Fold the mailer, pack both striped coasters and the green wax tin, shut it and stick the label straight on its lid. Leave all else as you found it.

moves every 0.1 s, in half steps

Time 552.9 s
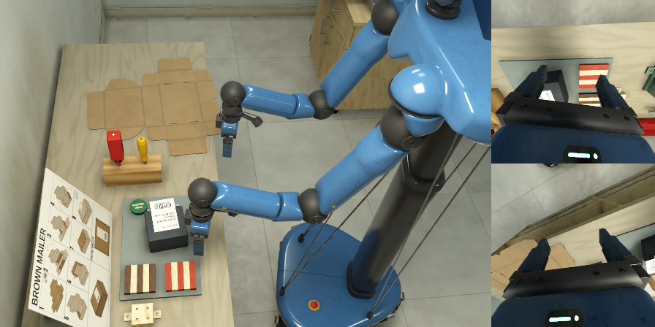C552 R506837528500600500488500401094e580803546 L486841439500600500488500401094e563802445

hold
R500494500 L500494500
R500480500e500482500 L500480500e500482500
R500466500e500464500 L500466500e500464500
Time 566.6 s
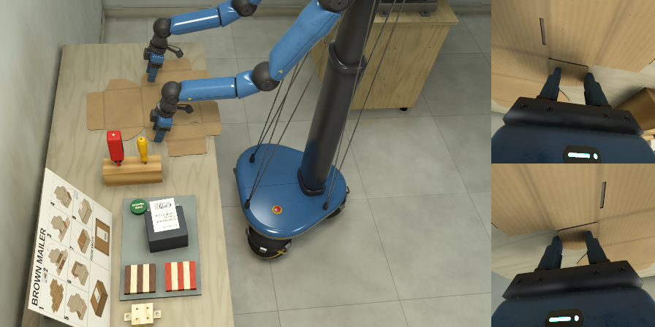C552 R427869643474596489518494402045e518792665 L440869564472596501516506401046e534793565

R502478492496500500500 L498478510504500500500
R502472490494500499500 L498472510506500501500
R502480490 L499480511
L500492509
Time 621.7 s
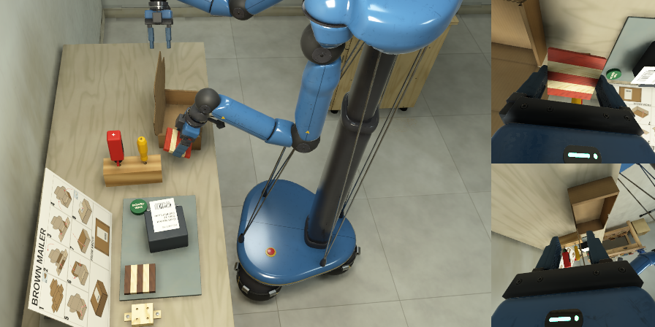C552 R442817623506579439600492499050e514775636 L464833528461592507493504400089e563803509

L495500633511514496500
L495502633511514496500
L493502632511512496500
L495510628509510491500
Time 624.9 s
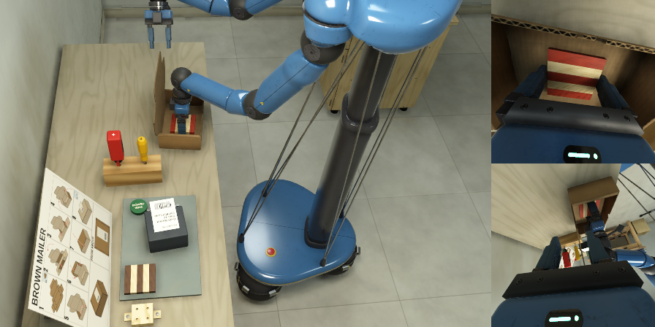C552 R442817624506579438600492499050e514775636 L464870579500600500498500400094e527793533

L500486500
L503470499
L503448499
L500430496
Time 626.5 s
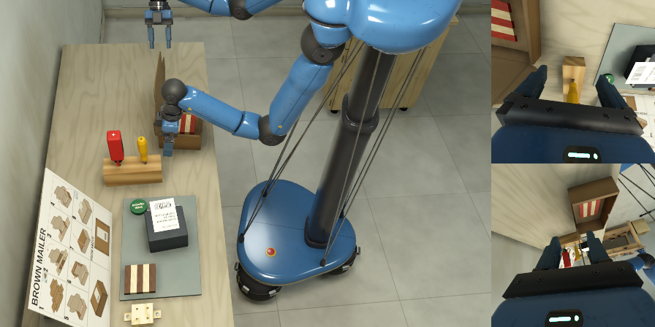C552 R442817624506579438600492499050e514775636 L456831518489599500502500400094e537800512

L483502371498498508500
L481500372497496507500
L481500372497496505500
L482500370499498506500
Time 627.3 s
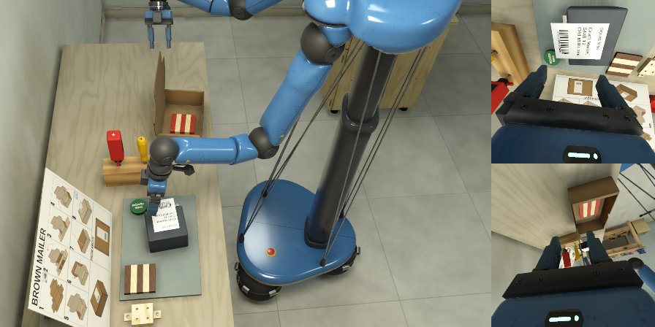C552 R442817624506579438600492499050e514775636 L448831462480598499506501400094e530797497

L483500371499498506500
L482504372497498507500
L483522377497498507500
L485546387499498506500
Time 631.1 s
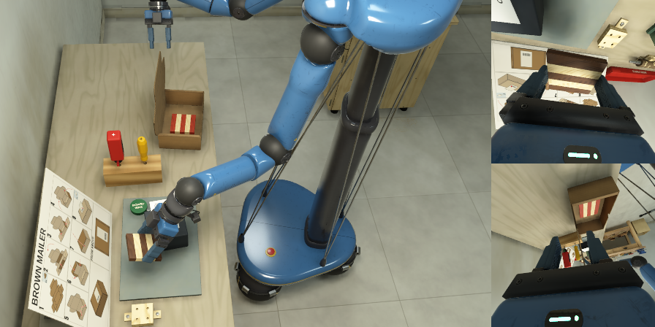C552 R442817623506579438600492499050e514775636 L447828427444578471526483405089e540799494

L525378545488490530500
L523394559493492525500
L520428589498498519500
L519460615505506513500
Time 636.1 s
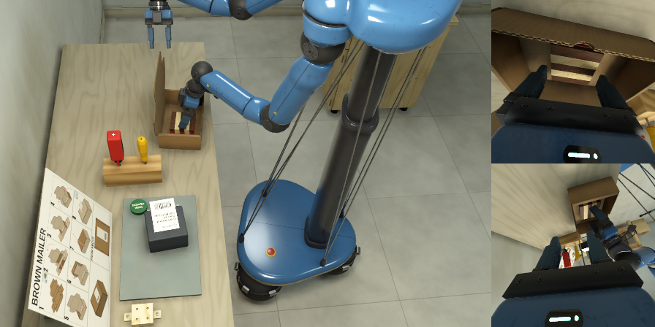C552 R442817624506579438600492499050e514775636 L464857579471596500498500400094e541799526

L521432474499502497500
L539436450499504493500
L551428433499506493500
L556422423499508493500
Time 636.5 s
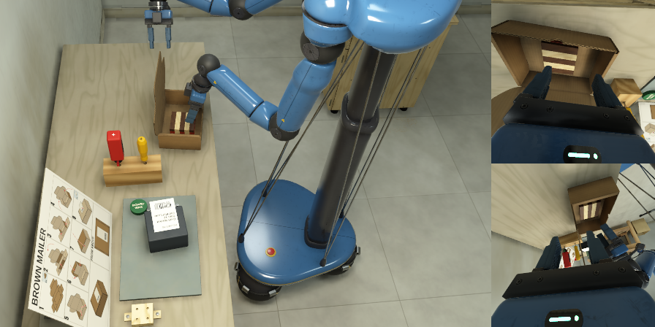C552 R442817624506579438600492499050e514775636 L473841567474597501494500400078e548801519

L552426412498508490500
L538436401498506490500
L507460391498506490500
L481484381496506489500
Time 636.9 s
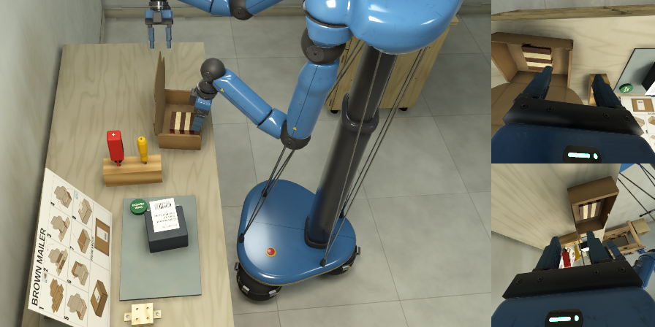C552 R442817623506579438600492499050e514775636 L478830545481598502488500401078e556803512

L466496376497506492500
L459502379497506492500
L451514384497506492500
L441528391497508492500
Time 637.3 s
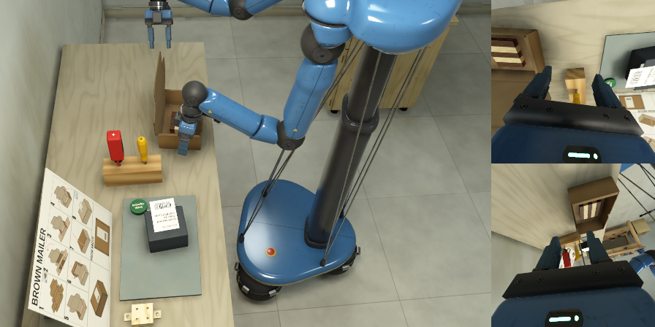C552 R442817624506579438600492499050e514775636 L470831522487599502484500401078e551802511

L430542403497508492500
L424554413497506492500
L419560418497506492500
L418562420497506492500
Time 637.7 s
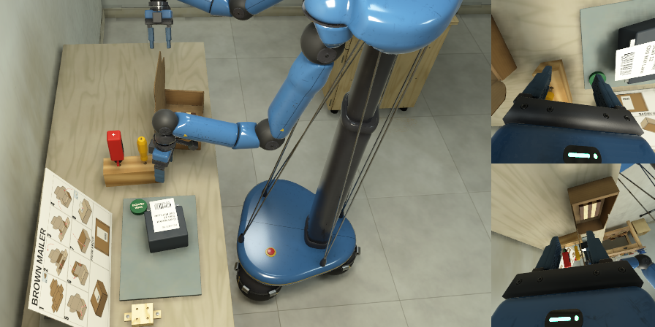C552 R442817624506579438600492499050e515775636 L451843500494600501478500402078e535799508

L419560422497506492500
L425558425496506494500
L438548435498506495500
L452536451499504497500
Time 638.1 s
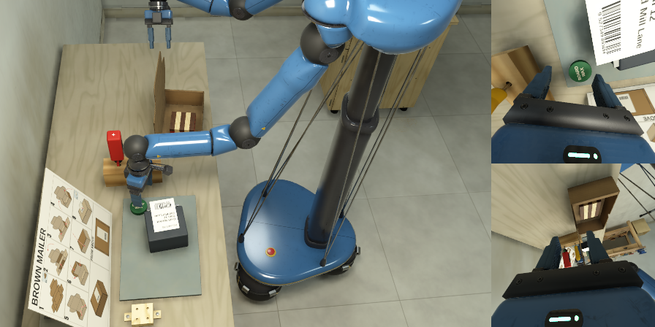C552 R442817623506579439600492499050e515775636 L436855485500600500474500404078e516791501

L474518475498502499500
L493504492
hold
hold
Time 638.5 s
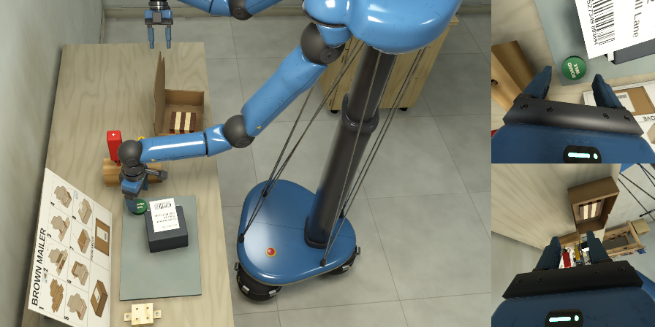C552 R442817623506579438600492499050e514775636 L434856483500600500473500404078e512788500

hold
L500506500
L496530498
L495550496502500501500
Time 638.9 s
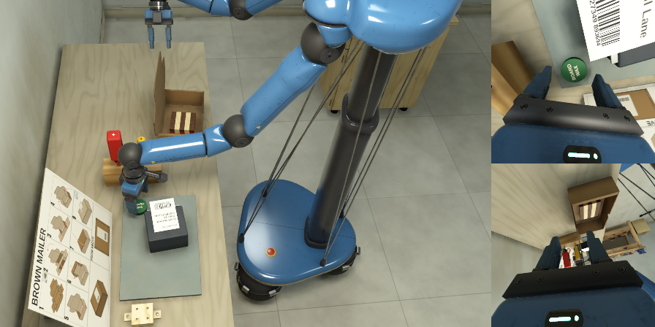C552 R442817623506579438600492499050e514775636 L434859483500600500473500404078e511788499

L497548496
L498536499
L500524500
L502514501499500502472
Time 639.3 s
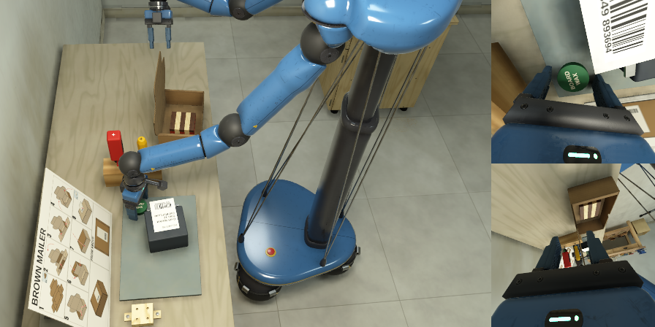C552 R442817623506579439600492499050e514775636 L433868482500600500473500404078e508786498

hold
L500500500500500500500
hold
hold
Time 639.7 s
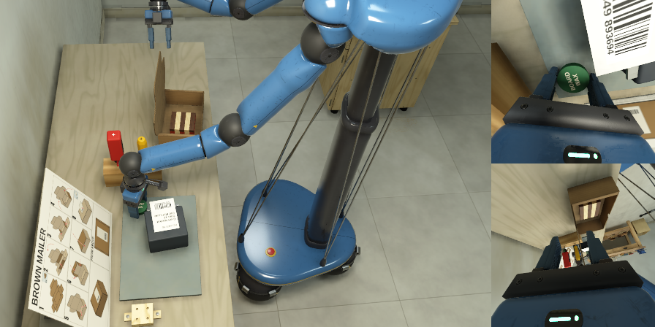C552 R442817624506579438600492499050e514775636 L433869483500600500473500404055e508786498

hold
hold
L502490501
L502480501500500500495
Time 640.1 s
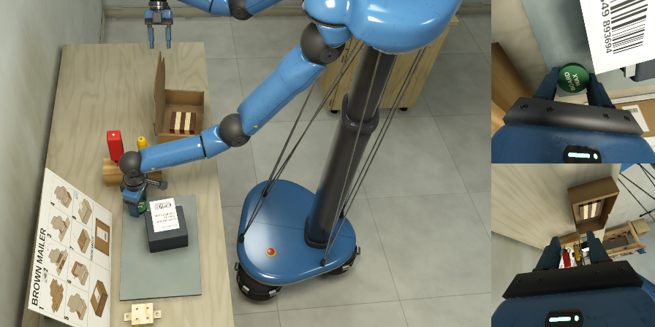C552 R442817623506579438600492499050e514775636 L433868483500600500473500404054e508786499

L500468500
L501456498
L503440499
L500428500
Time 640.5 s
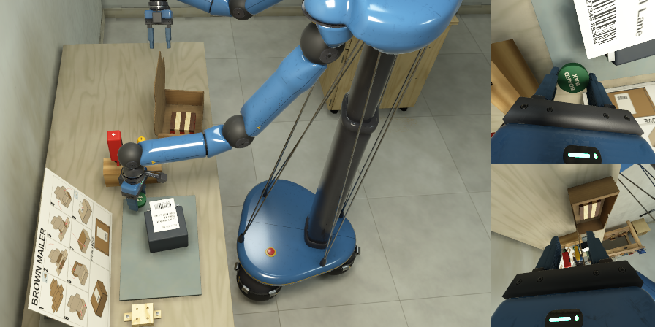C552 R442817623506579438600492499050e514775636 L433856482499600500473500404054e511788499

L500424500
L505428504499498502500
L523448526499492513500
L545466550497486525500
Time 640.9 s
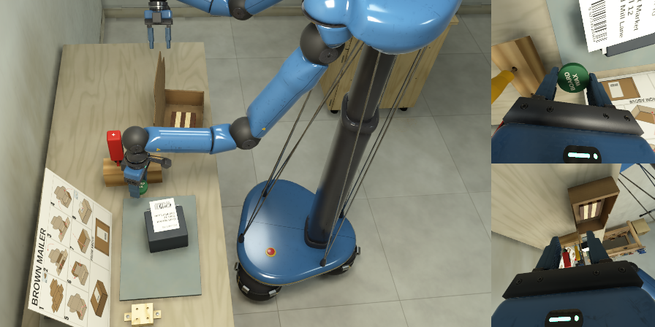C552 R441817623506579439600492499050e514775636 L436843486492600499477497403054e516791501

L567472569498486528500
L578468579501490527500
L583466583504492524500
L582468585507494519500
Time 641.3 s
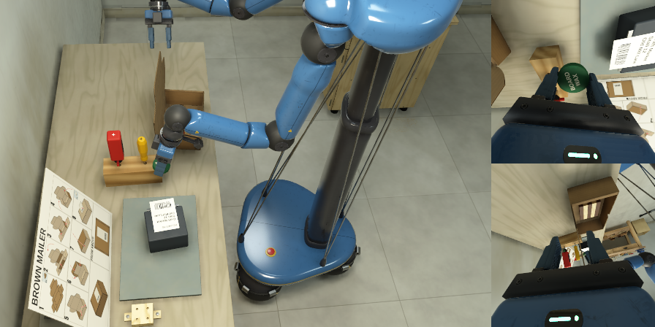C552 R442817624506579438600492499050e514775636 L454835503473596498486494401054e543801508

L577472589508496515500
L573476594510500511500
L564482603510506507500
L553490613510510502500
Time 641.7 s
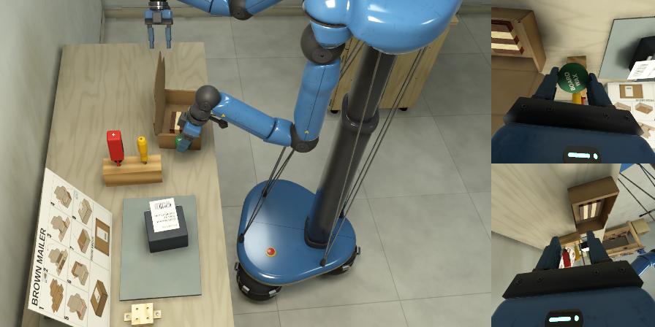C552 R442817623506579438600492499050e514775636 L467830522466594504485499401054e562803509

L543498620512512499500
L537502623512514497500
L528510624511512496500
L514520621508510493500
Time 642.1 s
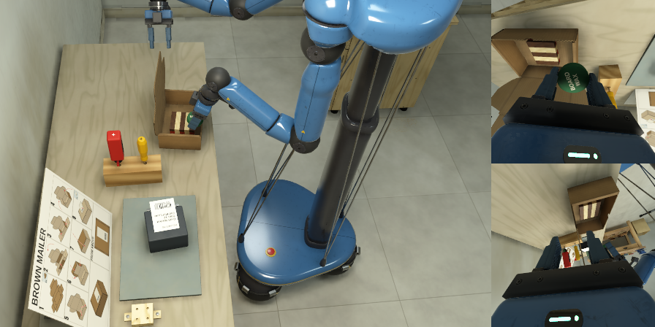C552 R442817623506579439600492499050e514775636 L476831548468594514477506403054e563803508

L486536610504502486500
L462552599500492480500
L447562590496486476500
L446568578490482473500
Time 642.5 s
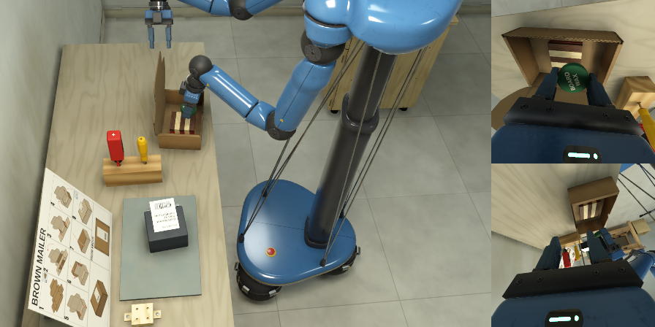C552 R442817623506579439600492499050e515775636 L468843572483598511484508402054e545801519

L462574557485478471500
L480576533483476470500
L493566514489486481500
L499552502
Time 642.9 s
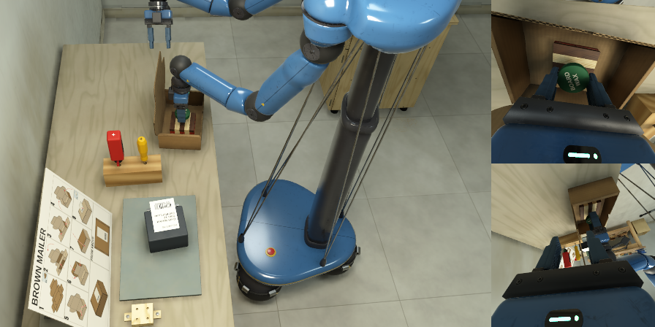C552 R442817624506579438600492499050e515775636 L463857579500600500497500400054e529794532

L503538499500498500500
L501526498
L500516500
L500510500500502500524
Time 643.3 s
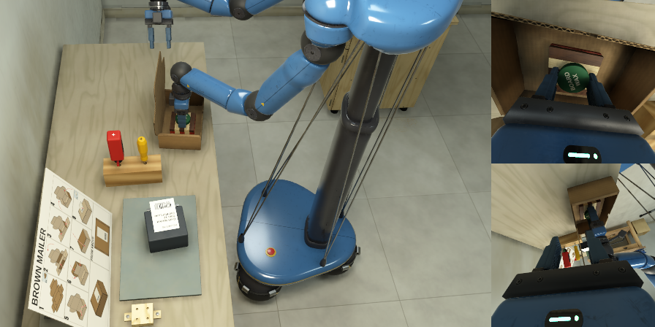C552 R442817623506579439600492499050e515775636 L464864578500600500498500400054e528794532

L499504502
hold
hold
hold
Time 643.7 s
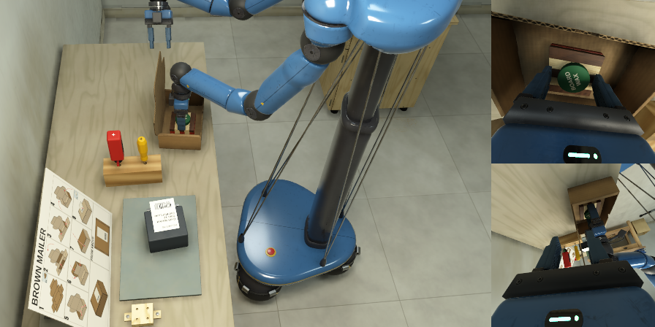C552 R442817624506579438600492499050e514775636 L463864579500600500497500400078e528794533

hold
L501498498
L500486500
L500470500
L502448501
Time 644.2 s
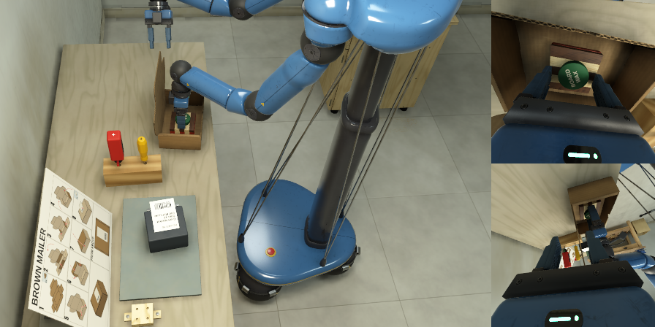C552 R442817624506579438600492499050e514775636 L463861579500600500497500400078e528794532

L503430499504504502472
L511420501516530508500
L522412499529556514500
L532398497534570522500
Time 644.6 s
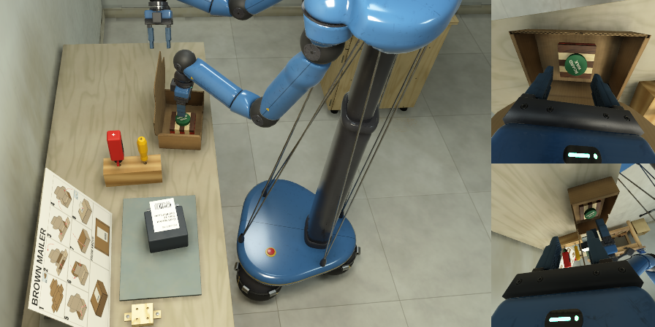C552 R442817624506579438600492499050e514775636 L466844579495599512475511404066e534797527

L533388491533574529500
L521394470527568532500
L503410442520558532500
L478446415513550524500
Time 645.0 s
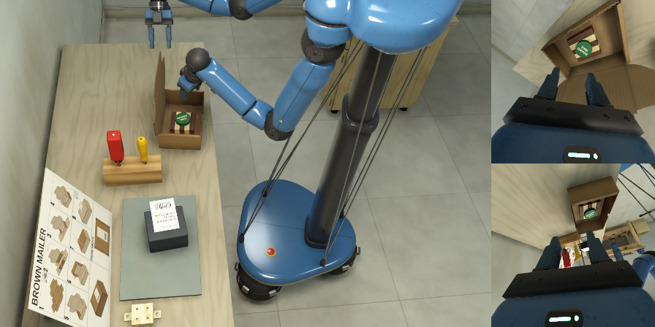C552 R442817623506579438600492499050e514775636 L470823574486593535433517428050e544801518

L459482395508542517500
L450498386507538514500
L447500387508538515500
L437498400511542514500
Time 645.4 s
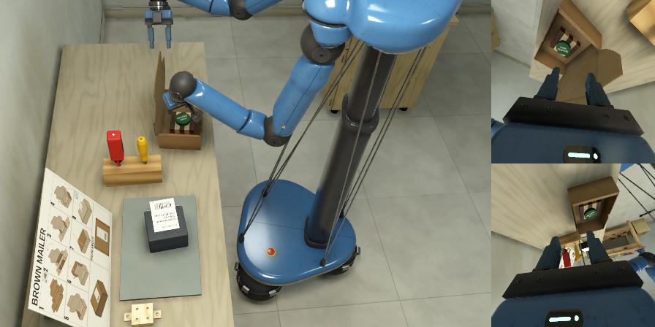C552 R442817624506579438600492499050e514775636 L460818548488587548410510458050e540800512

L426498417511546514500
L426496445516552514500
L437496470517554510500
L462498487510534507500
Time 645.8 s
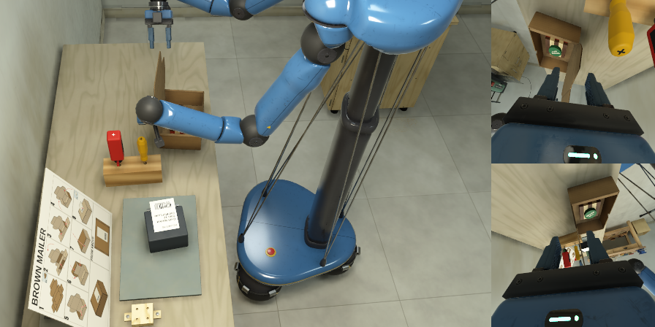C552 R442817623506579439600492499050e515775636 L445818535501580561400504497050e520794506

L488498497503512504500
hold
hold
hold
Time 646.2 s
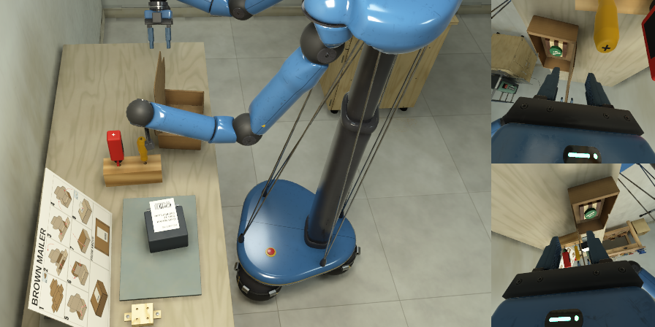C552 R442817624506579438600492499050e514775636 L443817534504579562400503503050e518792506

hold
R509522486500502504476 L498522514500498500476
R519544474500502509464 L498542532501498498464
R517546468 L501544536
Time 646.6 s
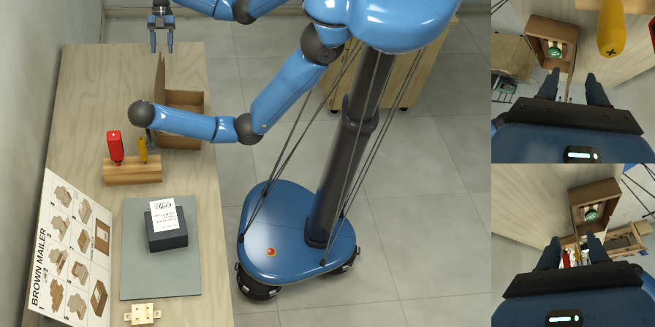C552 R444822621503579439600495498050e519780634 L443822538504579562400503502050e519793507

R507536470500500504500 L503536530
R503526479 L504526520
R501514487500500500477 L501514512499500502478
R498504495
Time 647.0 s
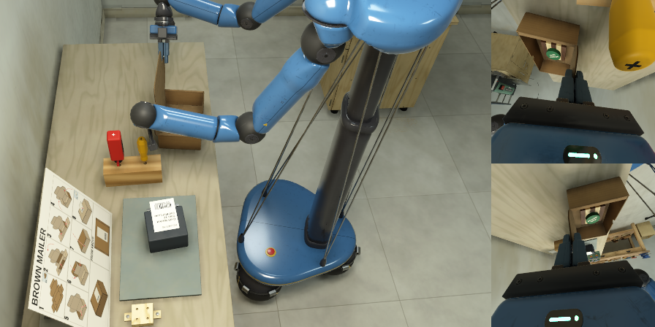C552 R445828616501579439600497498003e521782631 L443828543503579561400503502003e521794509

R501502498
L502502501
R504502497500504500500 L504502502500496500500
R512502497499524502500 L513502501499476502500
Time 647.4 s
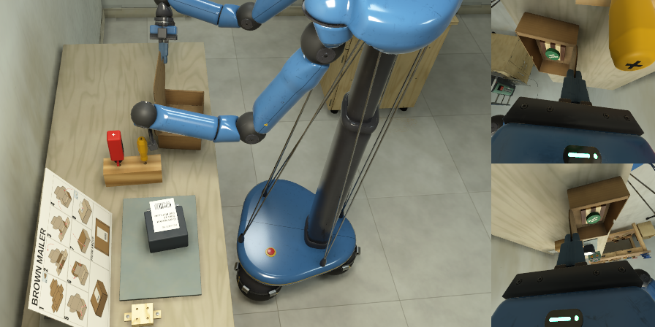C552 R445828616500579439600497497002e522783631 L443828543502579561400502500002e521794509

R522502495500546504500 L522502504500454504500
R531504490500568504500 L530502507500432504500
R534504485499584502500 L533504513499416502500
R532504480500590500500 L533504520500412500500
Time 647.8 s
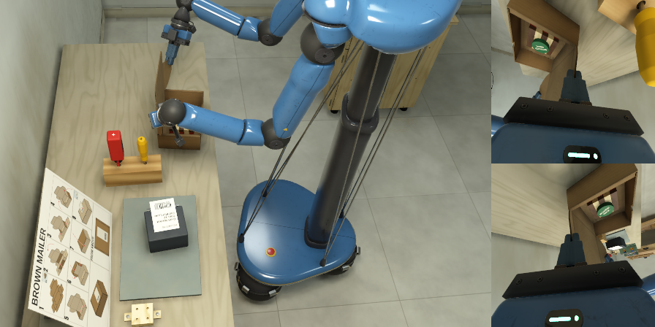C552 R449828615474579444591501458002e544796625 L448828543475579556408499461002e544801510

R526504477499588502500 L529504523502414501500
R521504474498580504500 L522506524502420501500
R516506475496574503500 L518506524503426504500
R514506476496570505500 L515508525505430504500
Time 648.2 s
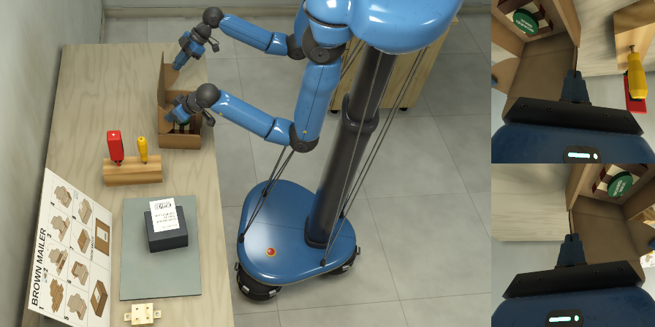C552 R456828610440576475540502408002e568802617 L454828548441576526457498410002e562803509

R513508477497566507500 L515510525506434507500
R513510477495564511500 L514510522506436511500
R516514481494556517500 L517514519508444517500
R523520489493538530500 L523520513509464528500
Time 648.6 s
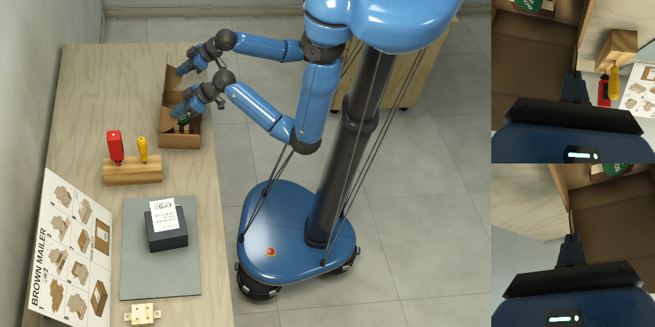C552 R459830604427568505492499400002e579803617 L458830553427568497504500400002e563803507

R529524496496520538500 L529526505505482536500
R529524498499510535500 L529526500504490535500
R525522498499506530500 L524524500503494530500
R518518500500504524500 L518522500503496526500
